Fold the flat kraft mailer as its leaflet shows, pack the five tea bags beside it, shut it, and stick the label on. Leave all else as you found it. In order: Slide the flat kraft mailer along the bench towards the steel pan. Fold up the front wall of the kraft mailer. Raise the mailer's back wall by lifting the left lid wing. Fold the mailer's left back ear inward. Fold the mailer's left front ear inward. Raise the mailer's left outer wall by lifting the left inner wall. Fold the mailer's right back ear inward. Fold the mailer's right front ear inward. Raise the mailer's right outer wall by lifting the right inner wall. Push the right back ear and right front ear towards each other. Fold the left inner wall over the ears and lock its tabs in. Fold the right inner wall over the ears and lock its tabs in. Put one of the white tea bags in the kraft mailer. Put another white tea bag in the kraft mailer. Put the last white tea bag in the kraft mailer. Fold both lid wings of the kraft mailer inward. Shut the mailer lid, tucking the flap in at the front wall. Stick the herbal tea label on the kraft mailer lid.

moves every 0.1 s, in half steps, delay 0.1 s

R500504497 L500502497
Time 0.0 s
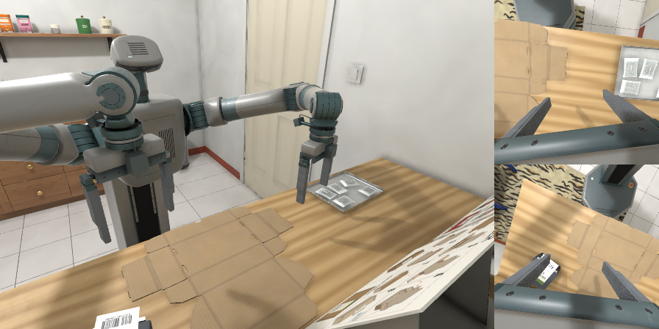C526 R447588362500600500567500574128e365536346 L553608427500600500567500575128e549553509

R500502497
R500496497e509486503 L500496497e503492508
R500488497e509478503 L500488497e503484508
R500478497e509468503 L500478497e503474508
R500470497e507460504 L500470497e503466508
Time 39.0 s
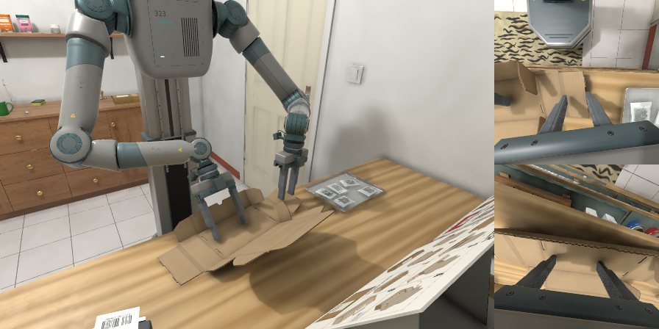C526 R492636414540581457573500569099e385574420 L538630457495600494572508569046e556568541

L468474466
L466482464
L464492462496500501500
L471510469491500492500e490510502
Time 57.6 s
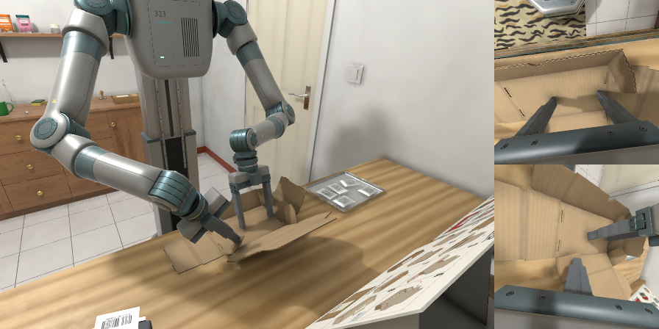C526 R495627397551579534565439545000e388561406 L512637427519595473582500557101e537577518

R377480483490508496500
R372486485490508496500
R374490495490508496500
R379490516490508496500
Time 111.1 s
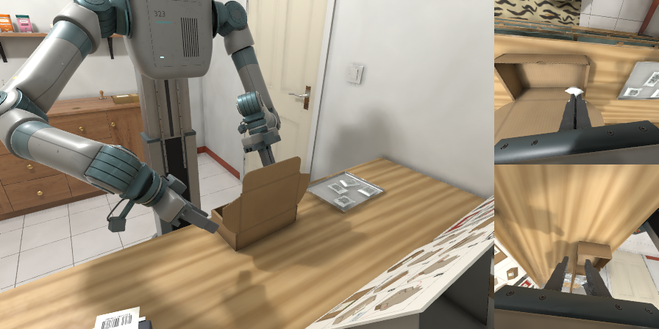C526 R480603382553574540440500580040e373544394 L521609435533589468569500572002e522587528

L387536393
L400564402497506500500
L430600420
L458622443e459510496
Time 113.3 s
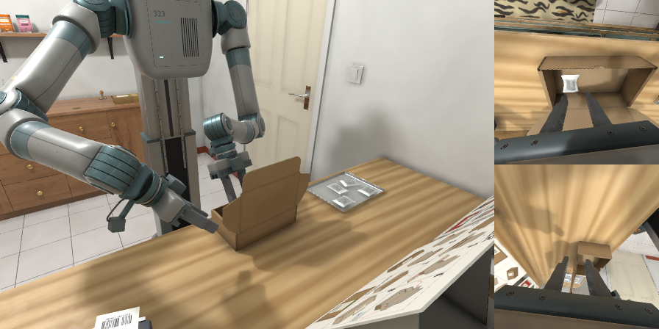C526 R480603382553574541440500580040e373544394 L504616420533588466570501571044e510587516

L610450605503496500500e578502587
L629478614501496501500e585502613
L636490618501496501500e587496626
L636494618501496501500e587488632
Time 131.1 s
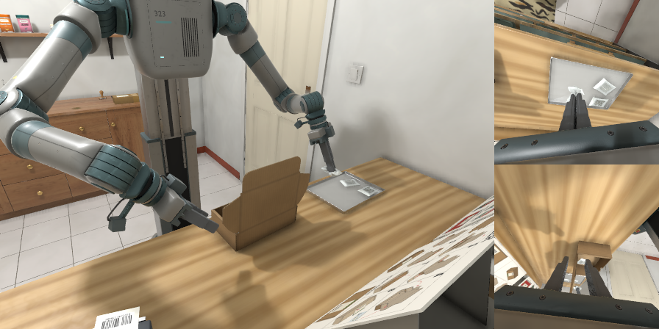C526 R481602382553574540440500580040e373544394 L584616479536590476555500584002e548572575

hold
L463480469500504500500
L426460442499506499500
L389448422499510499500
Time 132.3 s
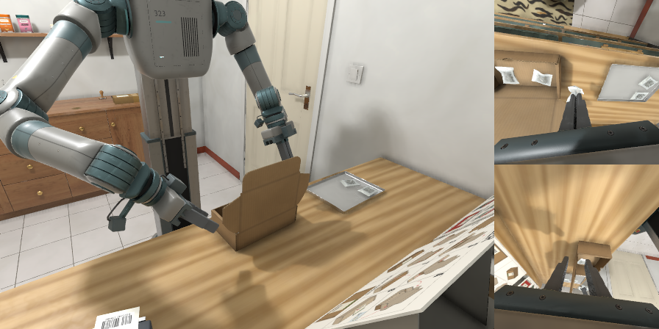C526 R480602382553574540440500580040e373544394 L537608448534589470566500575002e531585541

L378520384496512499500e425518402
L387538390497512500500e427514418
L400566400499510499500e430512437
L430600420
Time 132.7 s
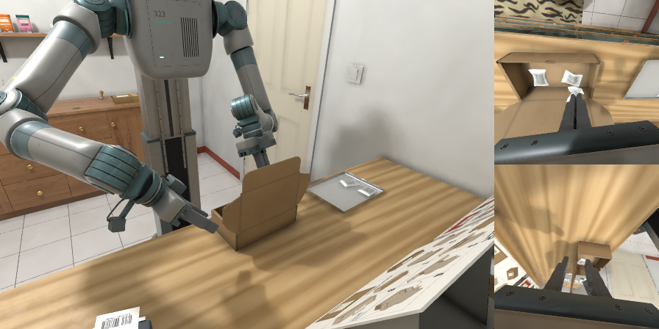C526 R480602382553574540440500580040e373544394 L518613430533588467570500571002e520587526

L457624441
L483614466
L494588483499502501540
L500552494497502500540
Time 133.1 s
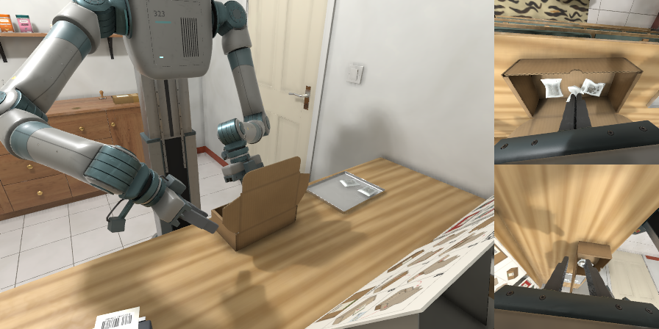C526 R480602382553574540440500580040e373544394 L512630423534588467571500571004e513589524

L501528499499502501540
L503514500
hold
hold
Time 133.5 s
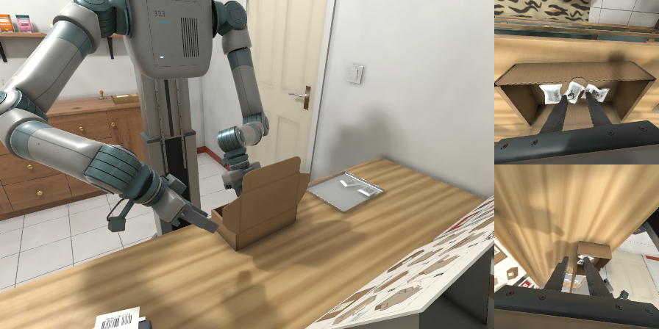C526 R480602382553574540440500580040e373544394 L512633423533588466571500570044e513589525

hold
hold
hold
hold
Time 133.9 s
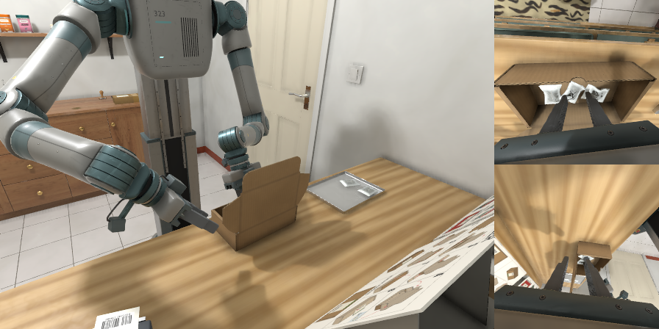C526 R480602382553574540440500580040e373544394 L512633423533588466571500570044e513589525

L506502500
hold
hold
hold
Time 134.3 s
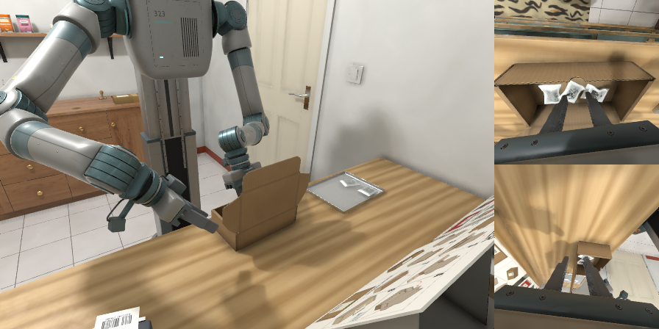C526 R480602382553574540440500580040e373544394 L512633423533588466571501570044e513589525

hold
L501504499
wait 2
L503472503500498500500
L504422513500494500500e508496494
L516384529501490501500e518494496
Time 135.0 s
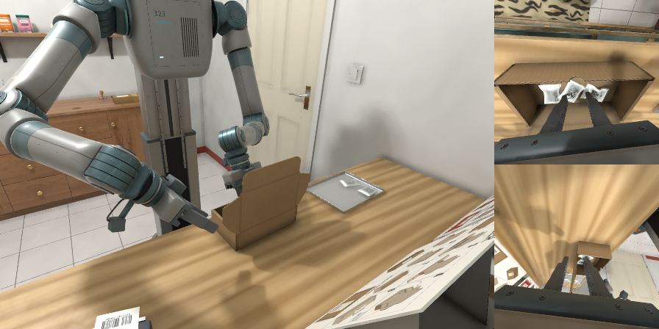C526 R480602382553574540440500580040e373544394 L512630423533588466571500570044e513589524

L533374555501488501500e528492505
L562400580501486501500e542496535
L592436598501486501500e555498570
L613468610503486503500e564496595
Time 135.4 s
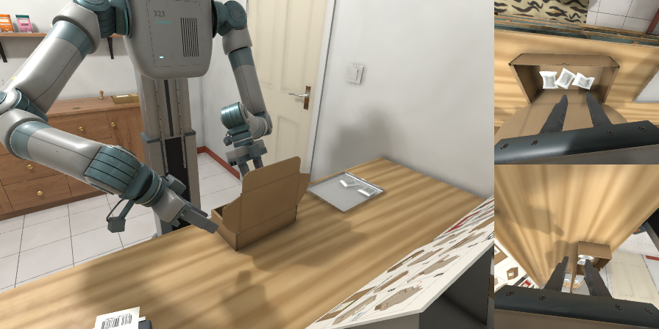C526 R480603382553574541440500580040e373544394 L516613430534588468567501574044e517588525

L626486614503488503500e567492612
L629492614501488501500e568486619
L629494611503488500500e567480624
L632496608503488500500e564472624
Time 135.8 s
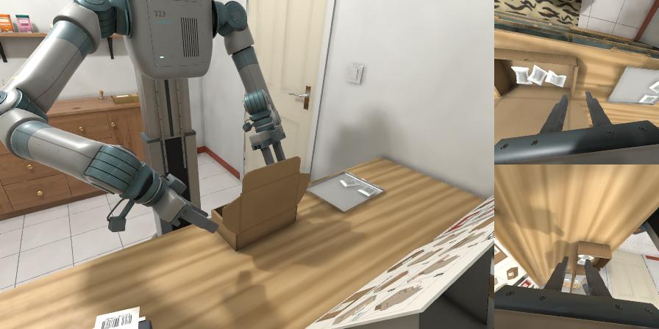C526 R481602382553574540440500580040e373545394 L537608450535589471561502579044e531586545

L634498603503488500500e563464622
L640502597503486500500e560460619
L644504590501486501500
L647508587501486501500
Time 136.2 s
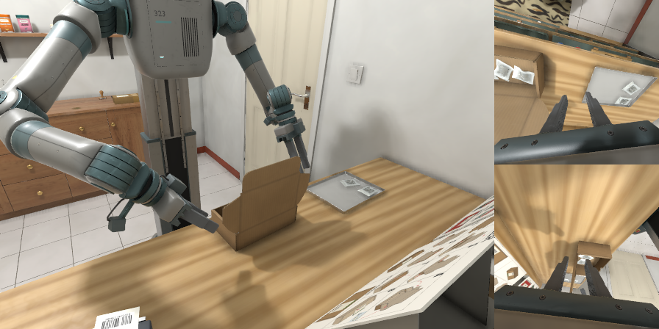C526 R480602382553574540440500580040e373544394 L558608466536590474556501583044e541580562

L648510586501488501500
L645520586501488501500
L643534586503488500500
L636552587501488499500
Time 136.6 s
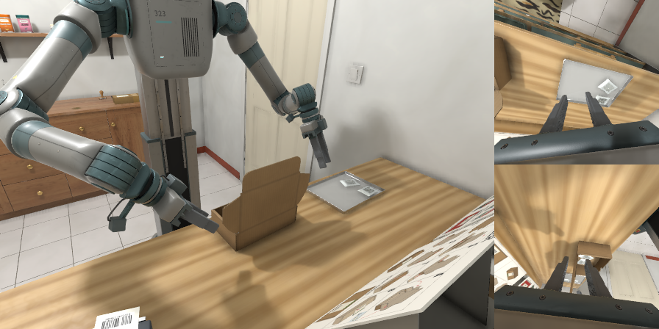C526 R481602382553574540440500580040e373544394 L582610480537590478550501587044e548572575

L628568586501488499500
L601562571500490500500
L563542544
hold
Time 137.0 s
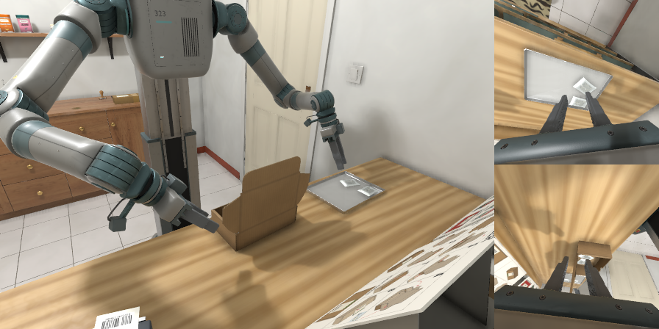C526 R481602382553574540440500580040e373544394 L601619493538590480545501590044e550568584

L507508504501498499500
L501504499
hold
L504510496
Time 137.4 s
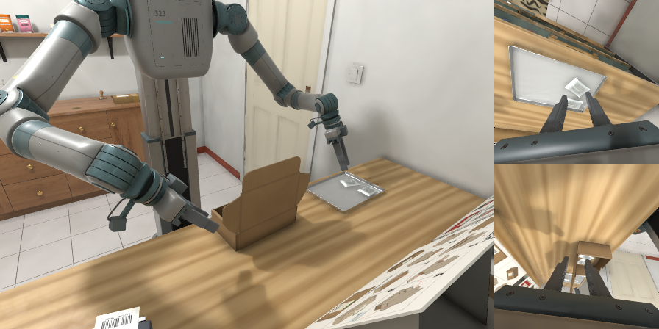C526 R481602382553574540440500580040e373544394 L603620495538590481544501590044e549568585

L514536491
L524560487
L529572484
L528570483
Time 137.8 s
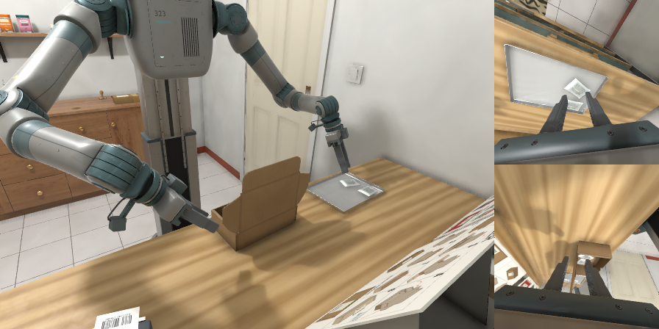C526 R481602382553575540440500580040e373544394 L605625494538590481544500590044e549570582

L524562484
L520552488e496504501
L514536491
hold
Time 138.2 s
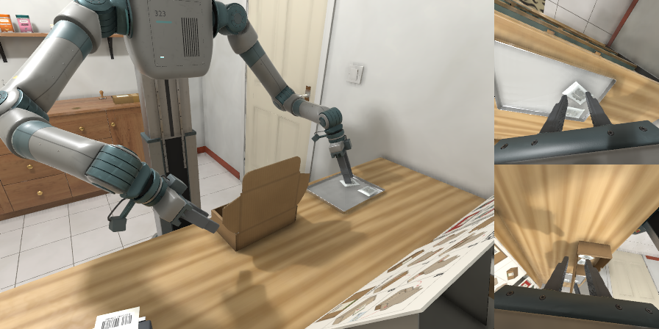C526 R481602382553575540440500580040e373544394 L609635492538590481544500590044e548571579

hold
L501504499
L501504499500500500496
hold
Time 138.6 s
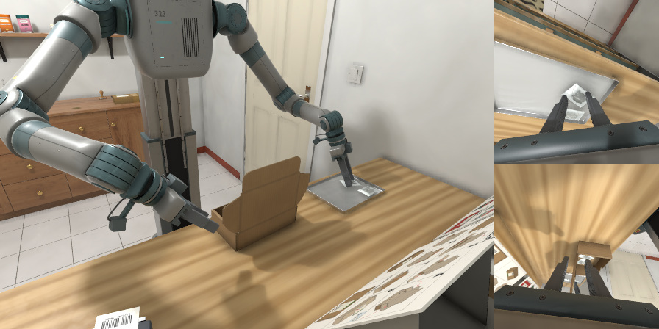C526 R481602382553574540440500580040e373544394 L609636491539590481544500590044e548571578

L501504499500500500496
L501504499500500500496
hold
L501502499500500500496
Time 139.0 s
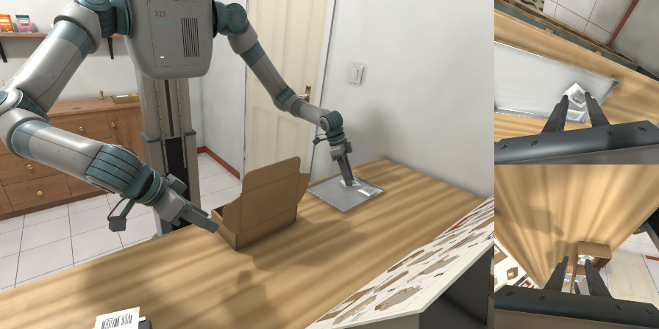C526 R481602382553574540440500580040e373544394 L609636491539590481544500590037e548571578

hold
L500504497500500500496
hold
L500504497500500500496
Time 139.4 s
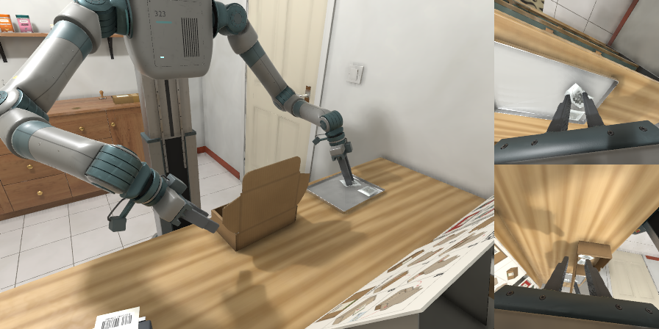C526 R481602382553574540440500580040e373544394 L609636492539590481544501590029e548571578

hold
L501504499500500500496
hold
L503504497500500500496
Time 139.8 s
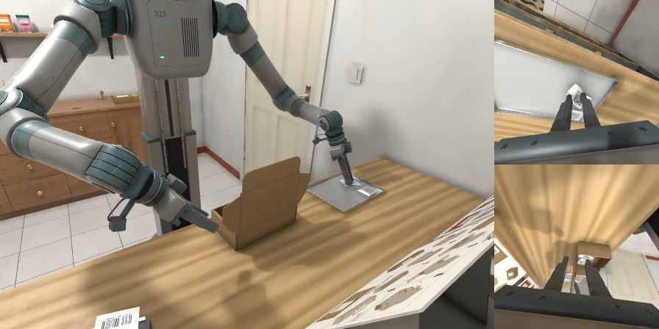C526 R481602382553574540440500580040e373544394 L609636491539590481544501590021e548571579

hold
L503504497500500500496
hold
L500504497501500501496
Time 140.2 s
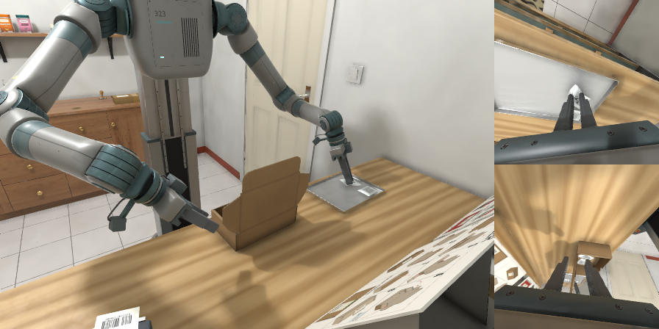C526 R481602382553574540440500580040e373544394 L609636491539590481544501590014e548571579

hold
L500504497500500500497
hold
L501506499500500500497
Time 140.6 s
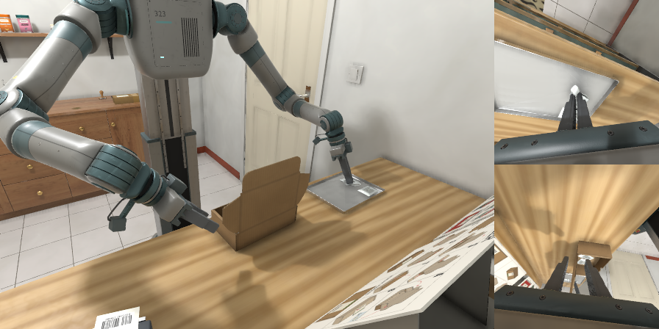C526 R481602382553574540440500580040e373544394 L609636491539590481544501590004e548571578

hold
hold
hold
L501494499
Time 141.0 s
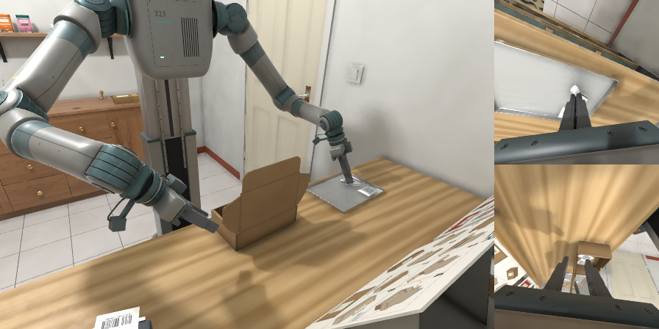C526 R481602382553574540440500580040e373544394 L609636491539590481544501590002e548571578

L499476499500500500505
L489452497
L472432495
L455416492
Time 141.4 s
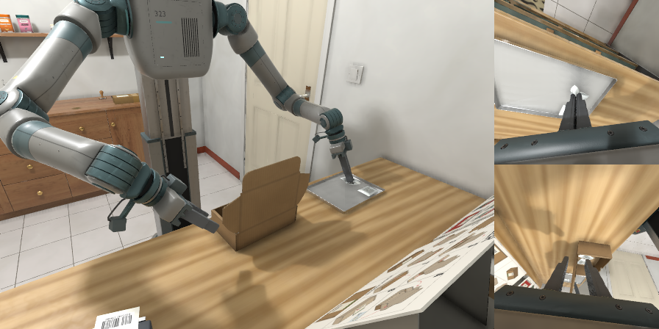C526 R481602382553574540440500580040e373544394 L608631491539590480544501590002e549570580

L443410489
L450428491
L469456495
hold
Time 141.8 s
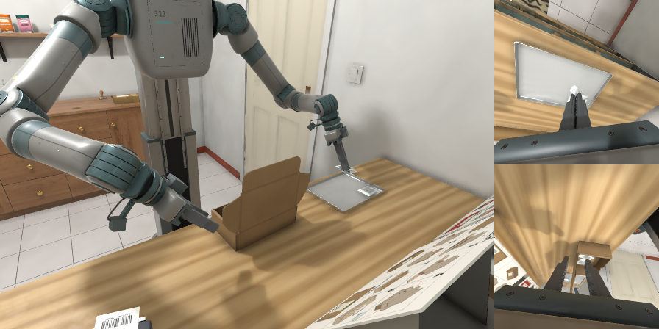C526 R481602382553574540440500580040e373544394 L600617490539590480544501590002e550569581

hold
hold
hold
hold
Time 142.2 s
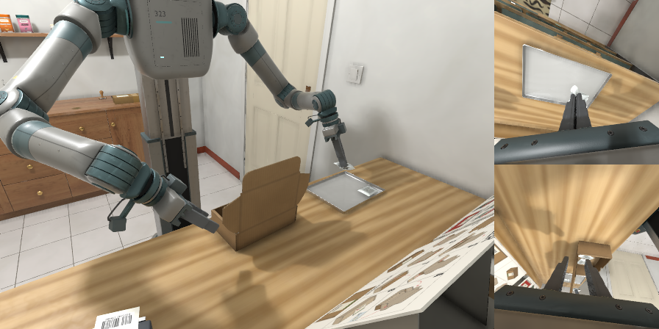C526 R481602382553574540440500580040e373544394 L599616490539590481544501590002e550569581

hold
L500504494
hold
hold
hold
